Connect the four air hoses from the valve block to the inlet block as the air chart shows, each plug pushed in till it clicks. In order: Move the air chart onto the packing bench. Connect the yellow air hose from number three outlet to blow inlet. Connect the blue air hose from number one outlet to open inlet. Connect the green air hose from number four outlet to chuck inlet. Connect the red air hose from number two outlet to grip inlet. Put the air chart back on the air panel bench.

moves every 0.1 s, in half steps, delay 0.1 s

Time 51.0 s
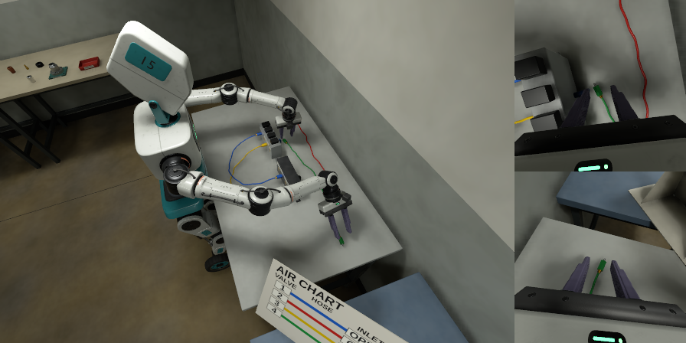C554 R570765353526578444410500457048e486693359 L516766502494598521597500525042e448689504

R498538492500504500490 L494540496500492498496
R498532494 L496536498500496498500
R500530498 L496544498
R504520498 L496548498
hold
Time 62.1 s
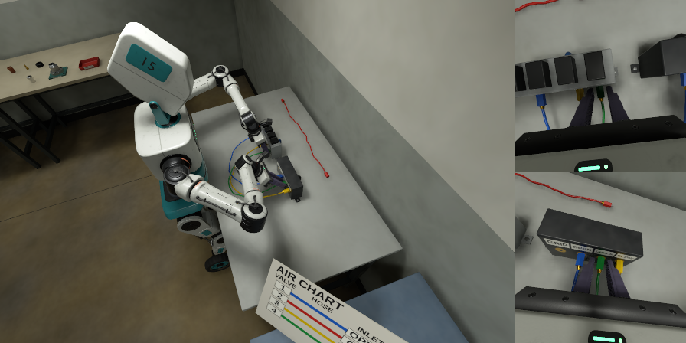C554 R509762422562578511533487406031e481691343 L489763477526596509533500405029e436681535

R498498500 L498496498
R486478497e502482504 L494474496
R472456495e500476496 L488450496
R466450493e498480496 L484440495
R470454493e500478500 L484444495
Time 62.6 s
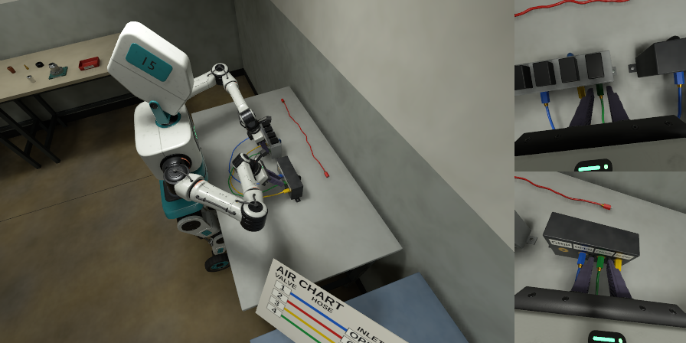C554 R504755421562577511533487406031e481687342 L487755476526596509533500405029e435676536

R482472497e502484502 L492468498
Re502496502 L498490500
Le502496496
Re500502502 L500500500
R500500500
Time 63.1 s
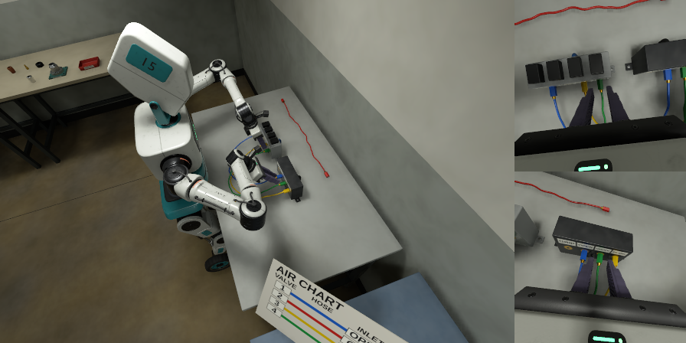C554 R501750420562577511533487406031e481685342 L486749476526596509533500406029e434673536

hold
hold
hold
R516490507502500500497 L491486530506498498497
R529480515504500500500 L480474561510498496494
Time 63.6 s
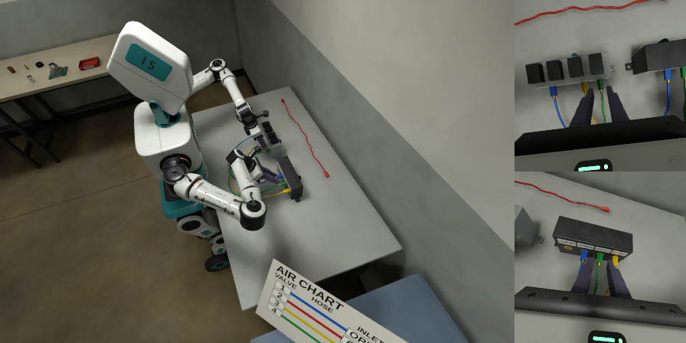C554 R503750421562577511533487406031e481685342 L485748478526596511533501406029e433672537

R537474523504500500500 L473466581514498497500
R543474526506500498492 L471462591516496497490
R545474526506500498500 L474462595516496495500e444470548
R547476524506500498497 L478468597514498495497e438476548
R549484526506500498500 L488478600512498492500e434490550
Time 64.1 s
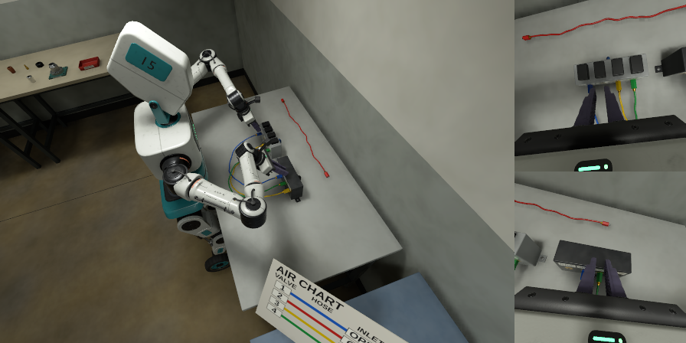C554 R515743428563576515533492406017e482682343 L478738503531592524536512407016e418665551

R549492526506500496500 L502488602510498488500
R549502526506500496500 L520502599507500486500
R547512524504498496500 L535514593503502486500
R543520522502498496500 L547526588499502484500
R541526522504500496500 L553532582497504482500
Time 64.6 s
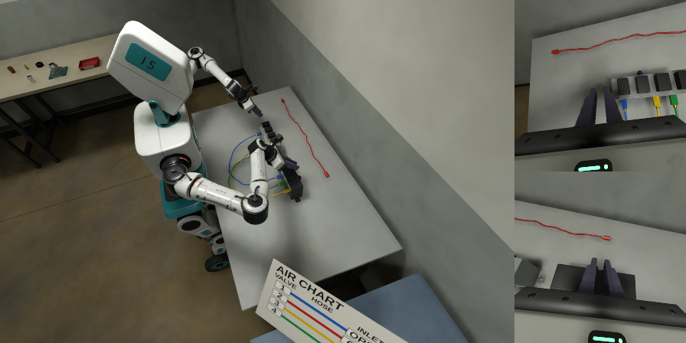C554 R528744434565574518533495406017e483684348 L484740530543586527537511408016e401671562

R539528519504500494500e507512518 L555534578495504482500e463528517
R539526519 L557536576495504482500e470522513
R541526522502500496500 L557536578497504482500
R543528522504500496500 L553536580499504482500
R543528522504500496500 L549534582501502482500
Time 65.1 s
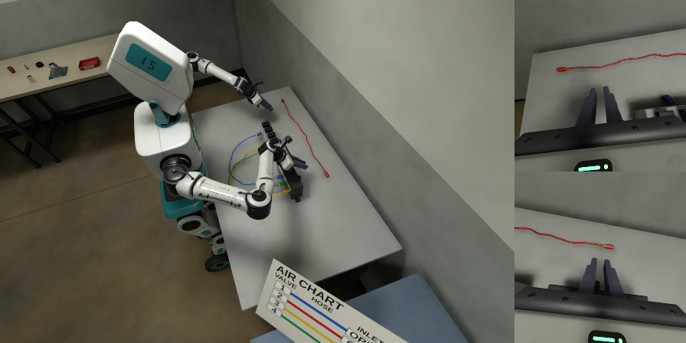C554 R540752440567571520532496405017e485688354 L499750552557579522534502406016e394679566

R545524524504498496500 L545530586501502482500
R547524524504498496500 L541530588503502484500
R547524524506500496500 L539530587505500484500
R543522524506500496500 L535526579505500486500e516514495
R537518519 L530520565504500488500
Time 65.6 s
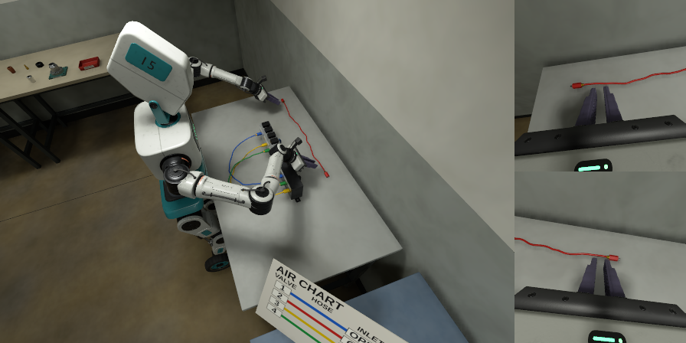C554 R553759447570568524533499406017e487693361 L510759577568570524533500406016e394684565

R520510511502500498500 L517510537
L506506510
hold
hold
hold
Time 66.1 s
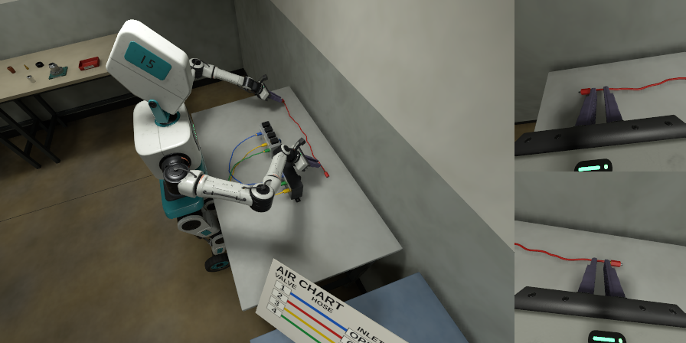C554 R555760448570567524533500406017e487694363 L512760581570567525533500406016e396686565

hold
L502500498
hold
hold
hold
R526514509 L526512507
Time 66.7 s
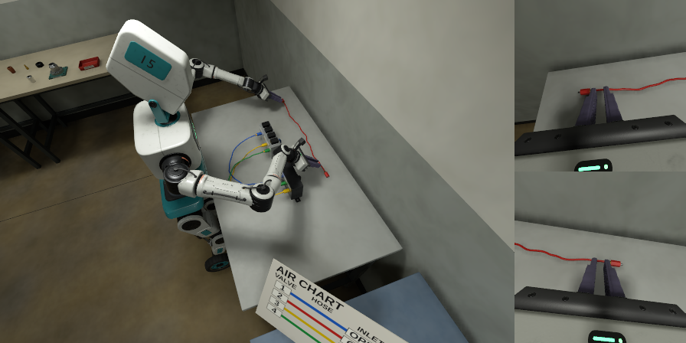C554 R555760448570567524533500406017e487694363 L512760581570567525533500406016e396686565

R551526518 L551526516
R557534522500498500500 L557536520
R549536520 L549536518
R530536511 L530534511
R508534502500500502500 L506536504
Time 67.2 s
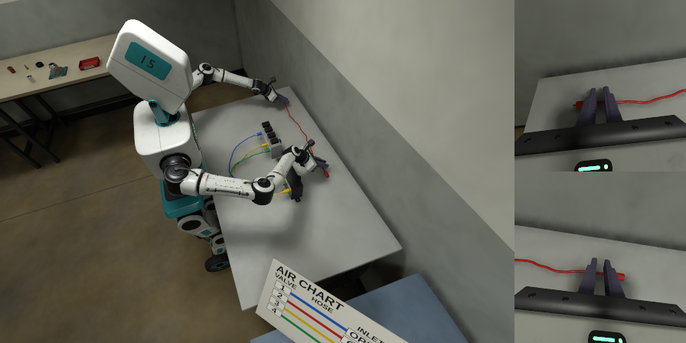C554 R568769453570567525533500406017e487699374 L525769585570567524533500406016e411691557

R488524496498500510500 L474524493
R472510493495500518500 L449508484
R464502489493500522500e506474496 L437502480
R462504487491500524500 L437502478
R466504487491500524500 L437500476e437496524
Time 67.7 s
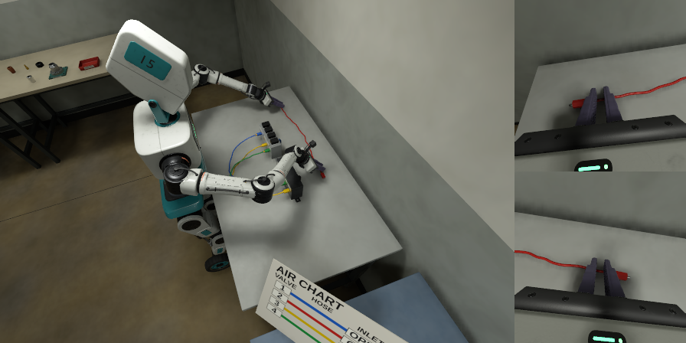C554 R561773450558579521533500406017e488696374 L512772581570567525534500406016e398693563

R464502487491500524500 L435500476500500500500e439494520
R460502487491500524500 L435500478e439496516
R464498489491500524503 L439496478500500500503
R474472491493502518500 L453474484500498500500
R484448493496504512511 L470452491500496500511
